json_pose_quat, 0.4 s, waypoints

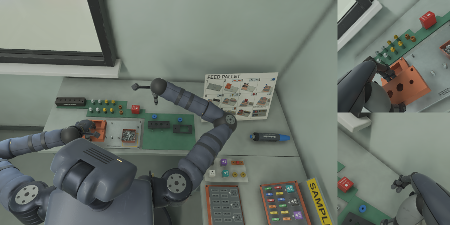R 560 -199 228, -1 0 -100, 99 -10 -1, 68, tips 15 5 125, 24 88 126, 6 88 126, -10 40 66, -22 39 59. L 445 154 88, 1 1 -100, -99 12 -1, 50, tips 16 -12 124, 23 -77 126, 6 -77 126, -10 -43 56, -22 -41 51. Camera -82 -153 1062, 54 -10 -84, -11 -99 5
{"right": {"position": [0.560, -0.199, 0.228], "rotation": [0.004, -0.743, -0.669, 0.005], "gripper": 0.068, "thumb": [0.015, 0.005, 0.125], "index": [0.024, 0.088, 0.126], "middle": [0.006, 0.088, 0.126], "ring": [-0.010, 0.040, 0.066], "little": [-0.022, 0.039, 0.059]}, "left": {"position": [0.445, 0.154, 0.088], "rotation": [0.007, -0.664, 0.748, -0.002], "gripper": 0.050, "thumb": [0.016, -0.012, 0.124], "index": [0.023, -0.077, 0.126], "middle": [0.006, -0.077, 0.126], "ring": [-0.010, -0.043, 0.056], "little": [-0.022, -0.041, 0.051]}}

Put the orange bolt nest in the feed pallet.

{"right": {"position": [0.560, -0.200, 0.228], "rotation": [0.004, -0.746, -0.665, 0.003], "gripper": 0.069, "thumb": [0.015, 0.004, 0.125], "ring": [-0.010, 0.040, 0.064], "little": [-0.021, 0.039, 0.059]}, "left": {"position": [0.445, 0.154, 0.066], "rotation": [0.003, -0.664, 0.748, 0.002], "gripper": 0.035, "thumb": [0.018, -0.045, 0.117], "index": [0.022, -0.059, 0.122], "middle": [0.006, -0.061, 0.121], "little": [-0.021, -0.041, 0.051]}}
